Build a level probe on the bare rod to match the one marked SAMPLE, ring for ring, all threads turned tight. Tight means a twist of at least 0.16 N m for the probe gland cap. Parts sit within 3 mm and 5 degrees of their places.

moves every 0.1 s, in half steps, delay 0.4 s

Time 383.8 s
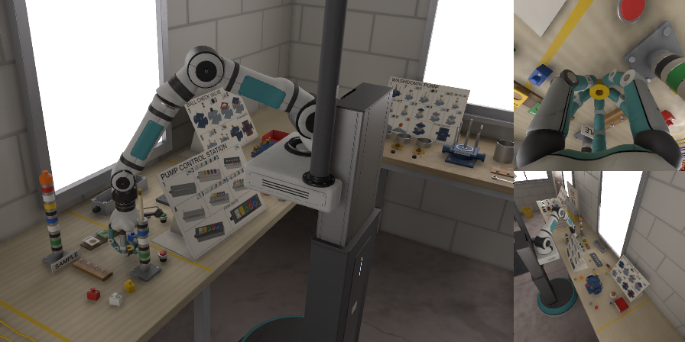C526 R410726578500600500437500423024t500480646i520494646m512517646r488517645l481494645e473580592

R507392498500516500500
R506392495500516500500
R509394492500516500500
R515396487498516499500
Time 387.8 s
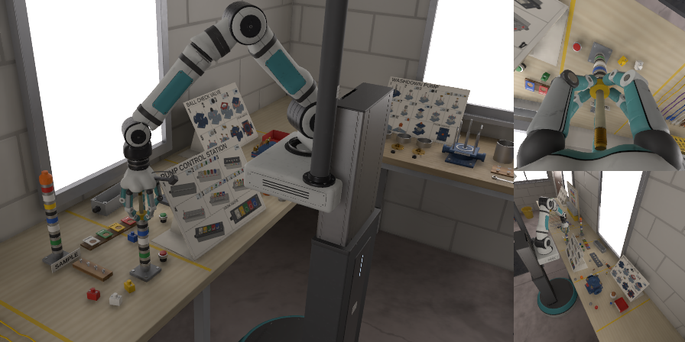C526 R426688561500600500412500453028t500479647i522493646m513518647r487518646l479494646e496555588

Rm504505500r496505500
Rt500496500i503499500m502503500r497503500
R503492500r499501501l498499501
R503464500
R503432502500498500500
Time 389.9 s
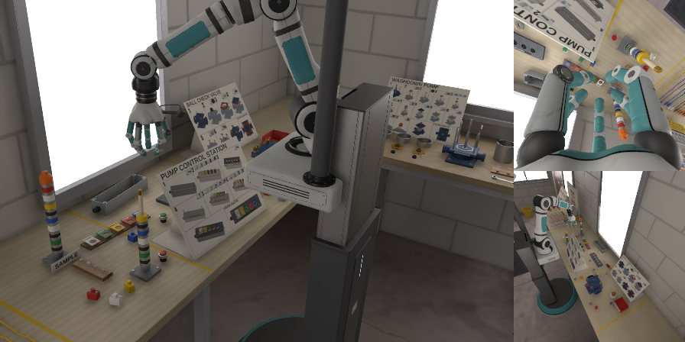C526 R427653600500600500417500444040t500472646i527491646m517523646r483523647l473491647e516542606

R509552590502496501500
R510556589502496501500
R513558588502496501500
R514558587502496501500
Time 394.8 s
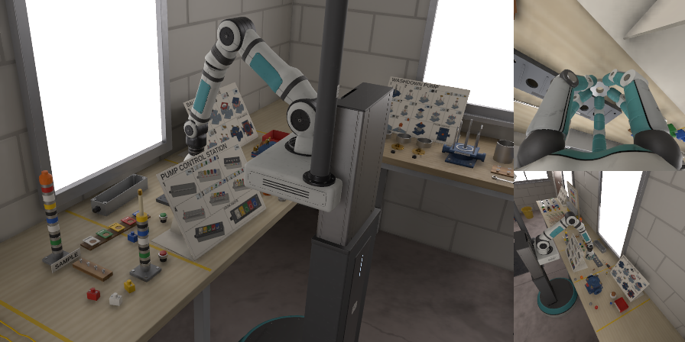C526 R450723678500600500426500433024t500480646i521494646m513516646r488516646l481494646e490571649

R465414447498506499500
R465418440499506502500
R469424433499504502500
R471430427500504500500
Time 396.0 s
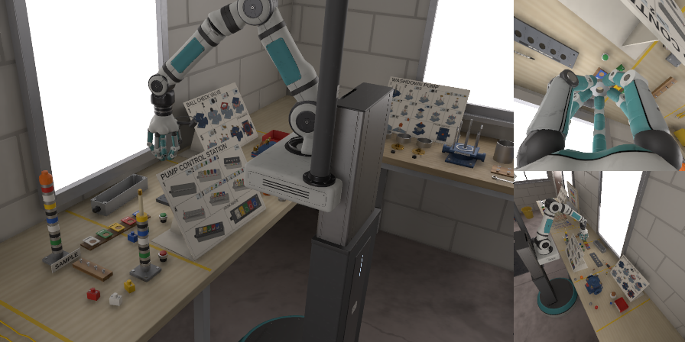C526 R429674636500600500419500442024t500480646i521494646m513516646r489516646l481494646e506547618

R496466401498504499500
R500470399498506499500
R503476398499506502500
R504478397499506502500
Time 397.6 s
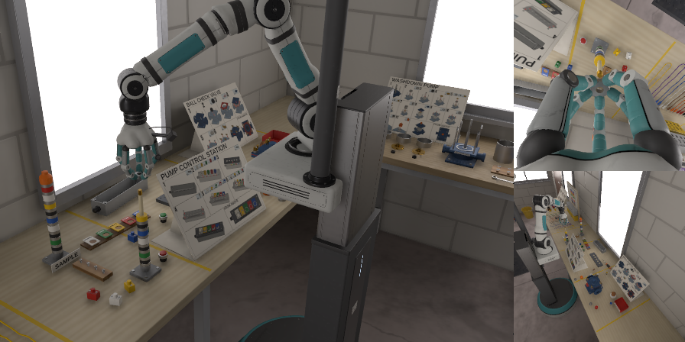C526 R426655560500600500412500453024t500480646i521493646m513516646r489516646l481494646e511545593

hold
R503498502
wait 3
R502518501
R502538501500500503500
R502542501
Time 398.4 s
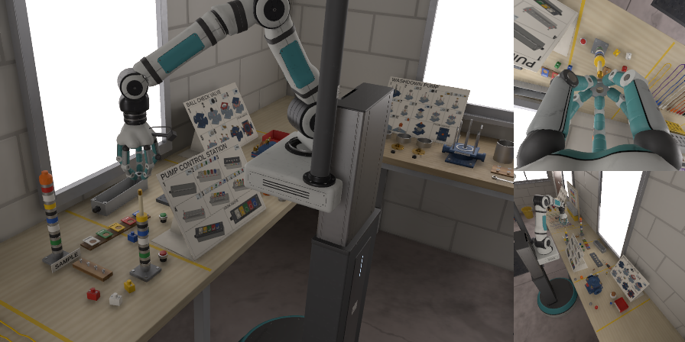C526 R426655561501600500412500453024t500480646i521493646m513517646r489516646l481494646e511545593

R503532500
R502522501
R502518501
R504514501
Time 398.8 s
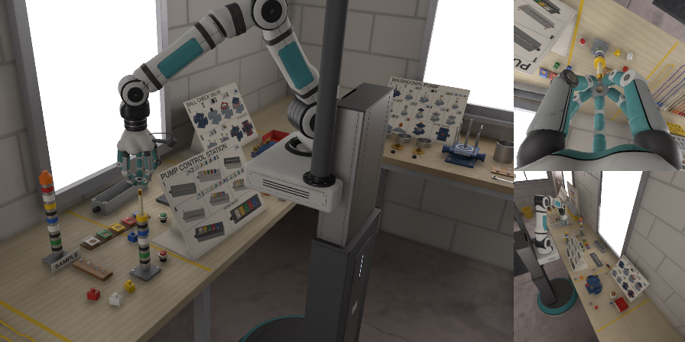C526 R426661561500600500412500453024t500480646i521493646m513517646r489516646l481494646e508547592

R504510501
hold
R502500501i479503488m485485488r514486489l522504487
hold
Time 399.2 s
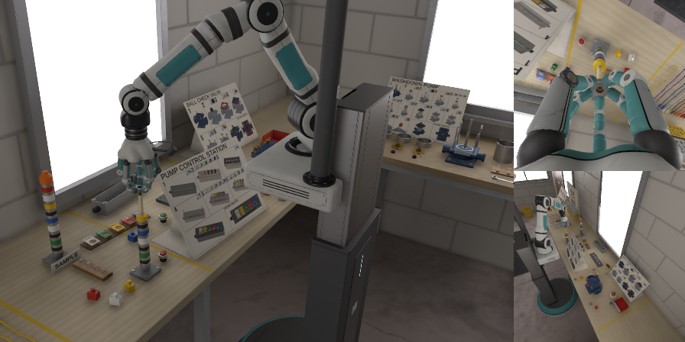C526 R426666561500600500412500453024t500480646i521493646m513517646r489516646l481494646e506548592

hold
R503522500
R503546500
R502560501
R502560501
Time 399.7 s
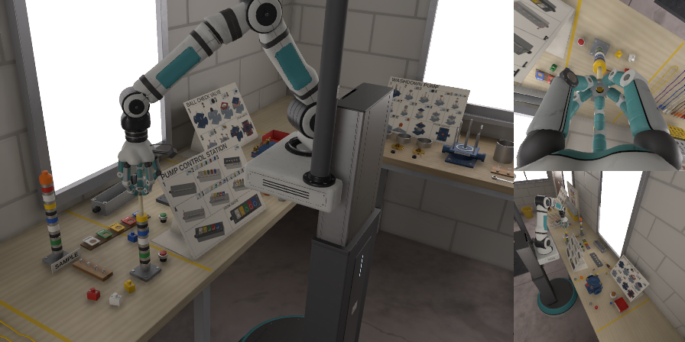C526 R426667561500600500412500453024t500480646i520493646m513517646r489516646l481493646e506548592

R503550502
R502536501t500511494i484503492m488489492r511489493l517504491
R503522500t500504498i494501497m496496497r504496497l506501497
R503510500t500499500i501500500m501500500r500500499l499500500
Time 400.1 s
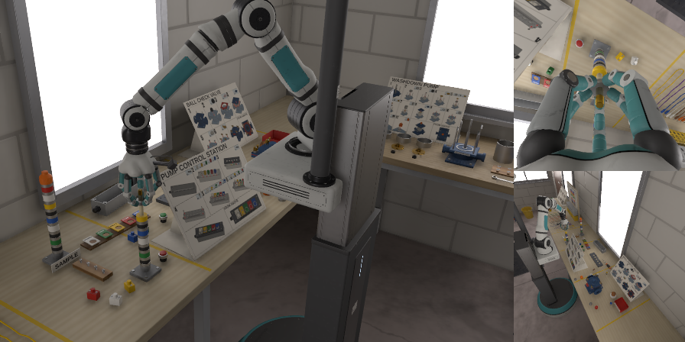C526 R426679560500600500412500453024t500480646i520493646m513517646r489516646l481493646e500552589

Rr500501500
Rm500501500r500501500
Rt500499500i500499500l500499500
Rt500497500i502499500m501503500r499502500l498499500
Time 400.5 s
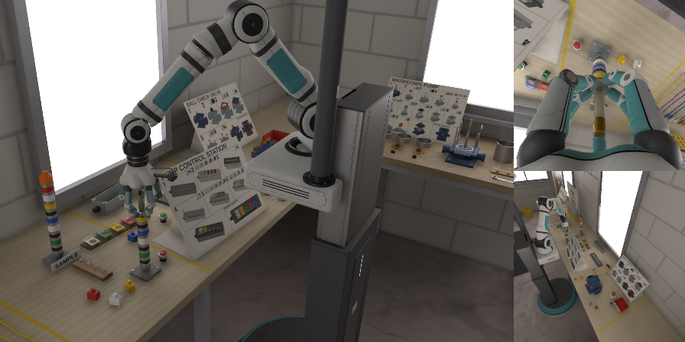C526 R426685560500600500412500453026t500479646i522493646m513517646r488517646l480493647e497554588

Rt500494500i505498500m503505500r496505500l493498500
Ri506498500r496505500
Ri504499500m502503500l496499500
R503492502i501500500
R503464502
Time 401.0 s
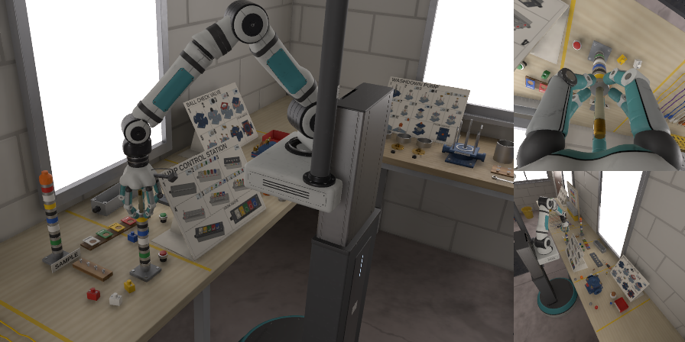C526 R426685560500600500412500453031t500477646i523492646m514519646r487519646l478492647e497554588

R503428500500502500500
R503402500500504500500
R504392505500506500500
R507396523500506500500
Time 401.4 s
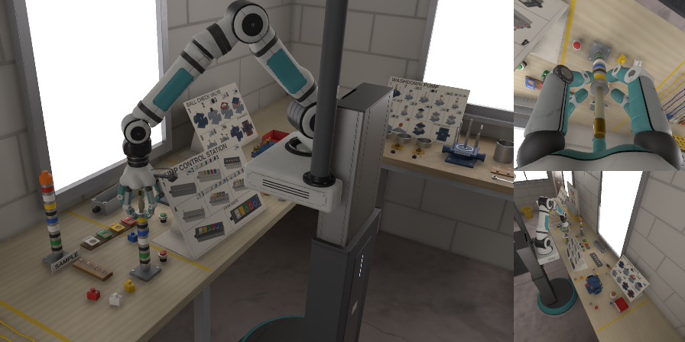C526 R426684561500600500412500453040t500472646i528491646m517523646r484523647l473491647e499553589

R514408547500506500500
R521432574500506500500
R525452595501506498500
R526466604501506498500
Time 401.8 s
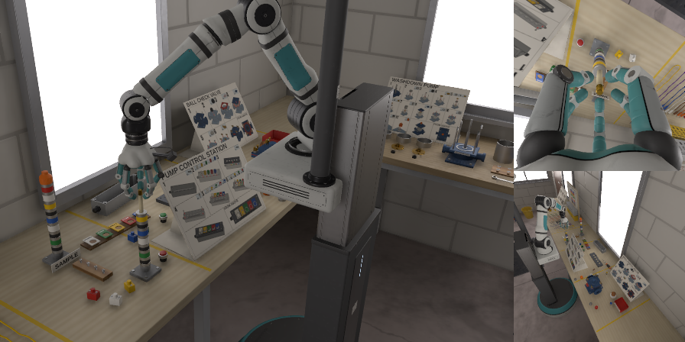C526 R426663561499600500410499456040t500472646i527491646m517523646r483523647l473491647e509546593

R528472605500506500500
R529482606500506500500
R529490609501508498500
R528498610501508498500
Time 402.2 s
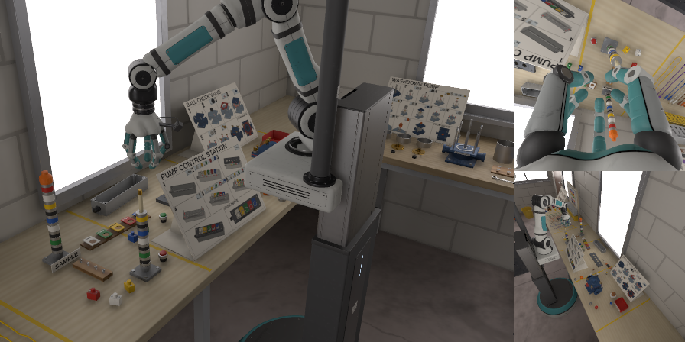C526 R430650578499600500409499460040t500472646i527491646m517523646r483523647l473491647e520540602

R529508609501506498500
R528518608502506501500
R526526606502506501500
R526532604503506500500
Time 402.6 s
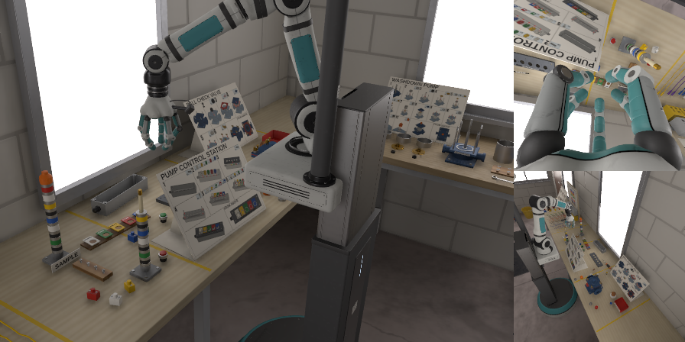C526 R436647602500600499406499465040t500472646i527491646m517523646r483523647l473491647e528538607

R527538602503506500500
R528542600501506498500
R528542600500508500500
R530542599502508501500
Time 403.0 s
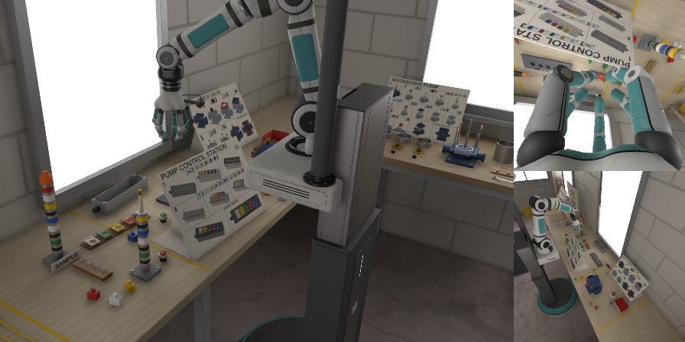C526 R441651625499600499405499469040t500472646i527491646m517523646r483523647l473491647e529538611

R532542599502506501500
R534540600503506500500
R534540600503506500500
R535540598502506501500
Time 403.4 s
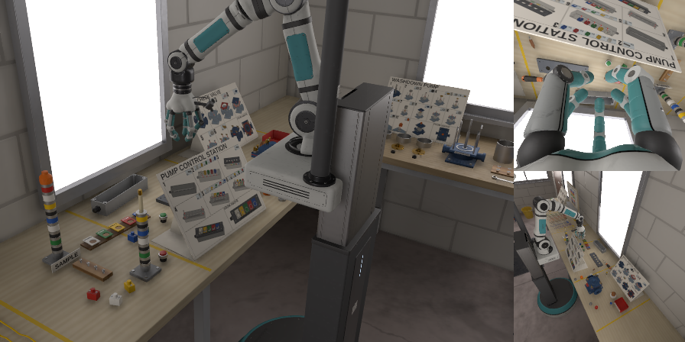C526 R447660647500600499403499474040t500472646i527491646m517523646r483523647l473491647e525540618

R537540599502506501500
R538538598501506498500
R539538596503508500500
R543544592502508501500
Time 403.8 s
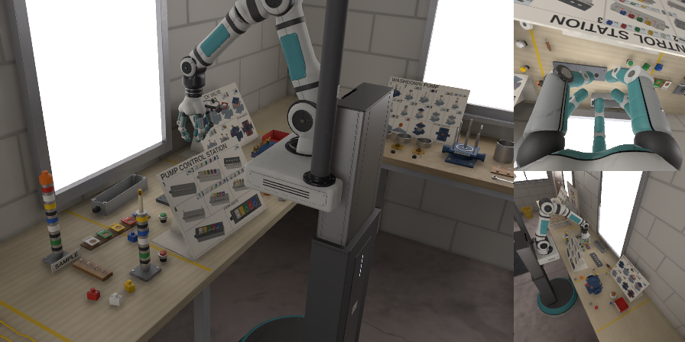C526 R454670668500600499402500478040t500472646i527491646m517523646r483523647l473491647e520543627

R549550586502506501500t500497500i502499500m501502500r499502500l498499500
R553558579503506500500t500494500i505498500m503505500r497504500l494498500
R557566567501506498500t500491500i508497500m505507500r495507500l491497500
R558574555501506498500l493498500
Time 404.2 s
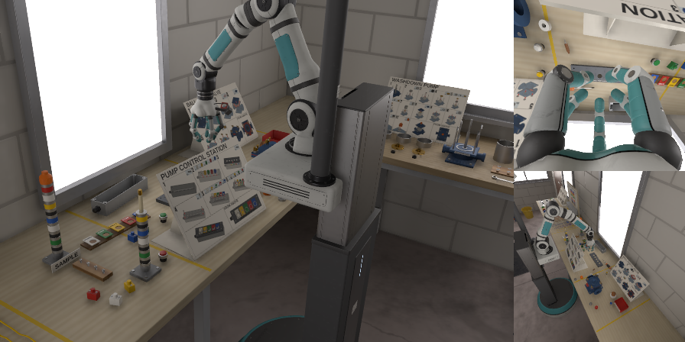C526 R462679690500600499401499484040t500472646i527491646m517523646r483523647l473491647e516548640

R560580544502506501500r497504500
R561584532502506501500
R561584522503506500500
R551572512501504498500
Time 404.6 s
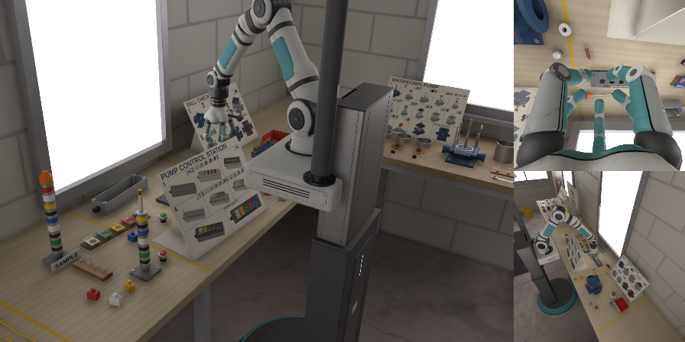C526 R474693706500600499401500488053t500465646i533489646m520528646r480528647l467489647e515556653

R539554505
R522530502
hold
hold
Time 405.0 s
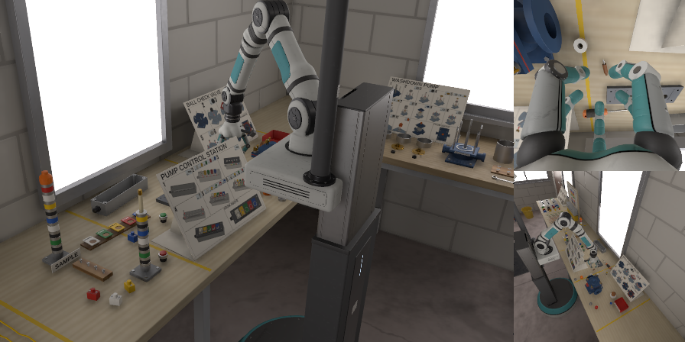C526 R487711713500600499400500492058t500463646i535488646m522530646r478530647l465488647e516565665

hold
hold
hold
hold
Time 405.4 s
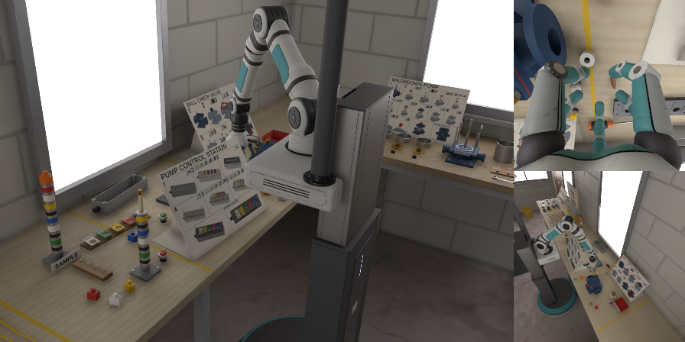C526 R490717713500600499400500493059t500463646i535488646m522530646r478530647l464488647e516567667

R500498497
hold
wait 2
R509512495504500498500
R517526488505498496500
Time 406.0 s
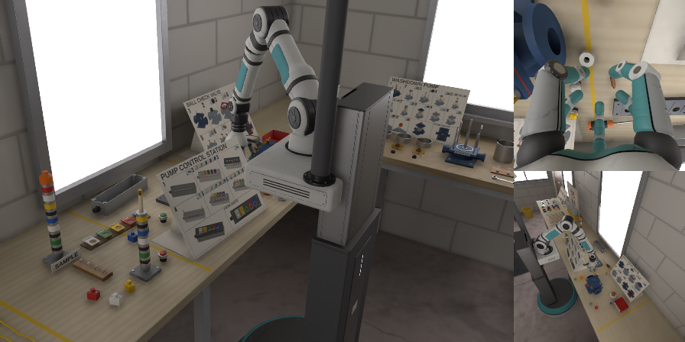C526 R490717713500600499400500493059t500463646i535488646m522530646r478530647l464488647e516567667

R520536488504498495500
R521542493504498495500
R517546501
R515546504
R511540506
